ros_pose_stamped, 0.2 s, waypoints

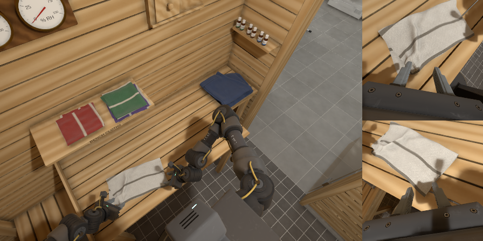R 399 -132 81, 48 34 -81, 52 -85 -5, 44. L 472 136 79, 22 -50 -84, -88 -47 6, 50. Base. Camera 122 47 1189, 39 -37 -85, -66 -75 2
right_pose: {position: {x: 0.3993, y: -0.1324, z: 0.0807}, orientation: {x: -0.917, y: -0.250, z: -0.292, w: 0.108}}
right_gripper: {position: 0.0438}
left_pose: {position: {x: 0.4715, y: 0.1360, z: 0.0792}, orientation: {x: 0.827, y: -0.485, z: 0.230, w: 0.169}}
left_gripper: {position: 0.0497}
base: {forward: 0.0000, left: 0.0000, turn_left: 0.000}

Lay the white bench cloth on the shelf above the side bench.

right_pose: {position: {x: 0.3994, y: -0.1328, z: 0.0800}, orientation: {x: -0.917, y: -0.249, z: -0.292, w: 0.108}}
left_pose: {position: {x: 0.4715, y: 0.1350, z: 0.0795}, orientation: {x: 0.827, y: -0.485, z: 0.230, w: 0.169}}
